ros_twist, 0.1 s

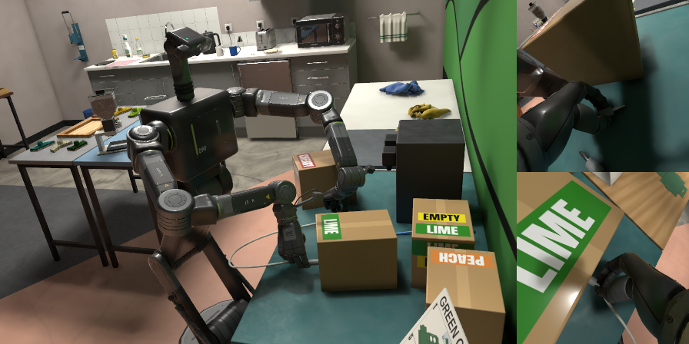R 503 -112 56, -3 34 -94, 54 -79 -30, 4, tips 15 36 125, 23 59 125, 7 51 126, -11 43 56, -22 42 51. L 429 235 19, 3 12 -99, 95 -32 -1, 12, tips 15 -34 124, 24 -61 125, 6 -60 125, -10 -43 56, -22 -42 51. Base. Camera 1151 -980 857, -61 68 -42, 78 62 -13

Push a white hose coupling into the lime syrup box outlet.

right_twist: {linear: {x: -0.020, y: -0.010, z: 0.002}, angular: {x: 0.00, y: 0.00, z: 0.00}}
right_gripper: {position: 0.000}
right_thumb: {thumb_x: 0.000, thumb_y: 0.000, thumb_z: 0.000}
right_index: {index_x: 0.000, index_y: 0.000, index_z: 0.000}
right_middle: {middle_x: 0.000, middle_y: 0.000, middle_z: 0.000}
right_ring: {ring_x: 0.000, ring_y: 0.000, ring_z: 0.000}
right_little: {little_x: 0.000, little_y: 0.000, little_z: 0.000}
left_twist: {linear: {x: 0.000, y: 0.000, z: 0.000}, angular: {x: 0.00, y: 0.00, z: 0.00}}
left_gripper: {position: 0.000}
left_thumb: {thumb_x: 0.000, thumb_y: 0.000, thumb_z: 0.000}
left_index: {index_x: 0.000, index_y: 0.000, index_z: 0.000}
left_middle: {middle_x: 0.000, middle_y: 0.000, middle_z: 0.000}
left_ring: {ring_x: 0.000, ring_y: 0.000, ring_z: 0.000}
left_little: {little_x: 0.000, little_y: 0.000, little_z: 0.000}
cmd_vel: {linear: {x: 0.000, y: 0.000}, angular: {z: 0.00}}
